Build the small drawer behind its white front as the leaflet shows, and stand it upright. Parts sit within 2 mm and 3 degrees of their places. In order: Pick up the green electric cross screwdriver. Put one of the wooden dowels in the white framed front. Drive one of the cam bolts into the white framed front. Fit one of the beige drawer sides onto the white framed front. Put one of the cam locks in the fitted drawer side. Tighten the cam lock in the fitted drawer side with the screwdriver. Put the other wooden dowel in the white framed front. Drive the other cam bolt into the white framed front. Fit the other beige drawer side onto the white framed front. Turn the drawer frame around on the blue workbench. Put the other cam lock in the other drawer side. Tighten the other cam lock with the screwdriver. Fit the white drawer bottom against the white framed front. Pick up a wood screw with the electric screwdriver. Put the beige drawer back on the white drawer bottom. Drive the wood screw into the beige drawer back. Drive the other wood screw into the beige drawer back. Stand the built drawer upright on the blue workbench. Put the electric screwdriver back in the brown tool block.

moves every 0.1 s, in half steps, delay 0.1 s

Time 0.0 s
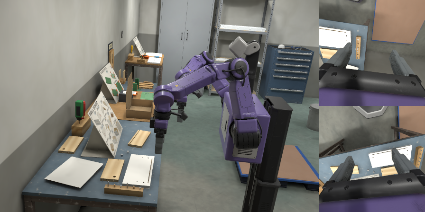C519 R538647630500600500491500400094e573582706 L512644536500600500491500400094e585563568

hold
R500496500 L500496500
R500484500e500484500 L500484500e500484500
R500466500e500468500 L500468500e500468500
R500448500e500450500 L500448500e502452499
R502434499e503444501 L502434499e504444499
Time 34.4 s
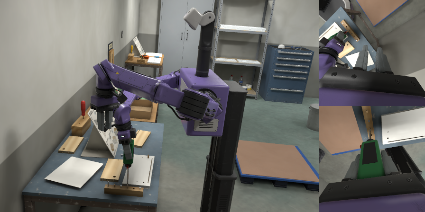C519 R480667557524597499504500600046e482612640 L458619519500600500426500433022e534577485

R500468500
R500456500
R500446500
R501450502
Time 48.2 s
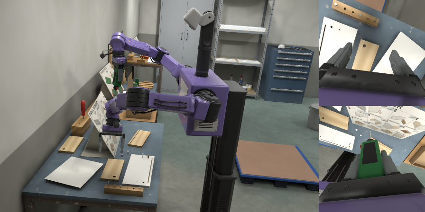C519 R449611678504600500454502589046e508583730 L455681586500594465401496490094e487593534

R467460529 L497594598487524494500e495588630
L497598576489520495500
L497594547
L499570520
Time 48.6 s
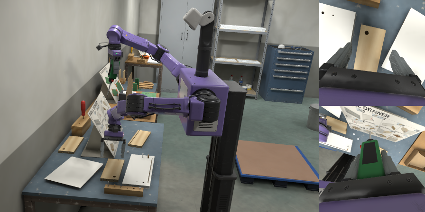C519 R443604684501600499454501589046e507579728 L454697601500591458400501503094e486606555

R502498496 L499538506
hold
L500504500
hold
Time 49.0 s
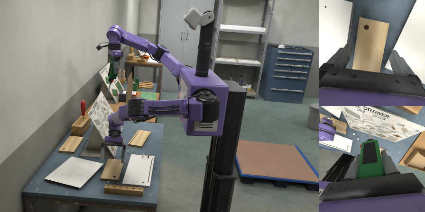C519 R443604683501600499454501589046e507579728 L454704603499590457400501504094e487612560

hold
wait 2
R501498497 L501500497
hold
hold
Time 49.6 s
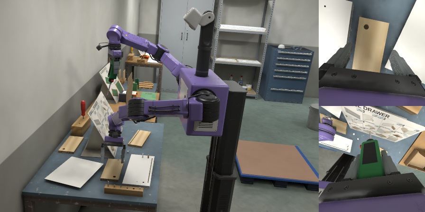C519 R443604683501600499454501589046e507579728 L454704603499591458400500504094e487613560

R502498499
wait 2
L502514499
L504530499
L506544498e507532507
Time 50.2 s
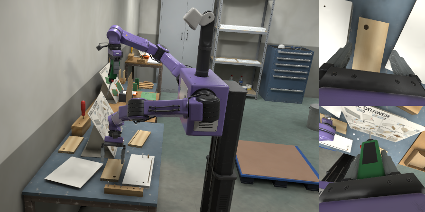C519 R443604683501600499454501589046e507579728 L454705603499591458400500504094e487613560

L506544498e507532507
L506532498501502502500e504524502
hold
L502506499
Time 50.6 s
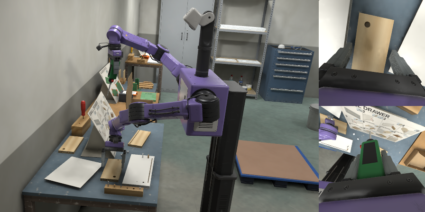C519 R443605683501600499454501589046e507579728 L455711602499591458400500504094e488617562

hold
hold
hold
L500504500500498500500
L500508500
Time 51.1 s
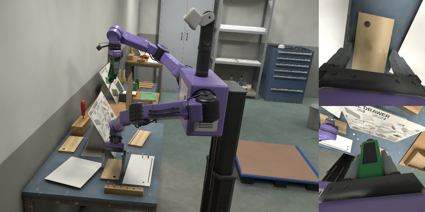C519 R443605683501600499454501589046e507579728 L455712602498591458400500505094e488618561

L502512499
L502514499
L502516499
L500520500
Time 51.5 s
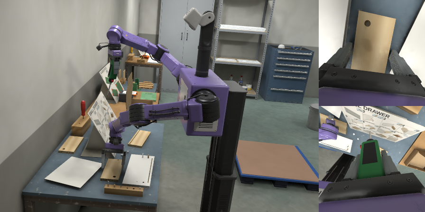C519 R443605683501600499454501589046e507579728 L455714602498591458400500504094e488619562

hold
hold
L500502500
hold
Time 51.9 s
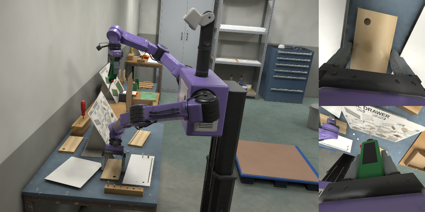C519 R443605683501600499454501589046e507579728 L455716602498591458400500504094e489621563

hold
L502500499500500500460
L502500499500500500460
L502500499500500500460
L502500499500500500490
L502500499500500500490
L502500499500500500490
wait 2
